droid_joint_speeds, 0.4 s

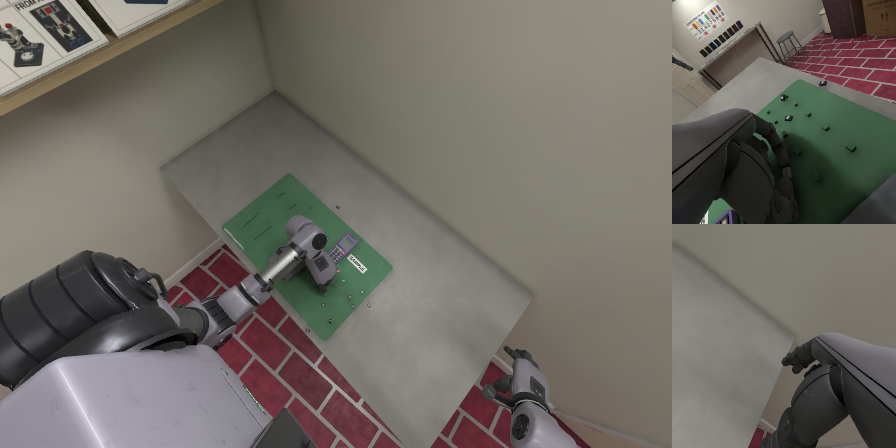R joints -9 36 105 -151 56 -170, 428 -319 131, 0 0 -100, 100 0 0, 96, tips 15 -12 123, 26 105 124, 5 106 125, -16 106 122, -40 102 103. L joints -9 4 97 40 -96 -97, 279 196 7, -5 1 -100, 17 99 0, 6, tips 15 -31 109, 22 -61 110, 5 -44 74, -11 -40 66, -27 -37 59. Torso joints 621. Base. Head 45 68. Camera 201 40 889, 27 27 -92, 70 -71 0

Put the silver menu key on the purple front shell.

[0.00, 0.00, 0.00, 0.00, 0.00, 0.00, 0.00, 0.000, 0.000, 0.000, 0.000, 0.000, 0.000, 0.000, 0.000, 0.000, 0.000, 0.000, 0.000, 0.000, 0.000, 0.000, 0.00, 0.00, 0.00, 0.00, 0.00, 0.00, 1.00, -0.001, -0.009, 0.000, -0.003, 0.014, 0.000, 0.000, 0.000, 0.000, 0.000, 0.000, 0.000, 0.000, 0.000, 0.000, 0.000, 0.000, 0.000, 0.000, 0.00, 0.00]
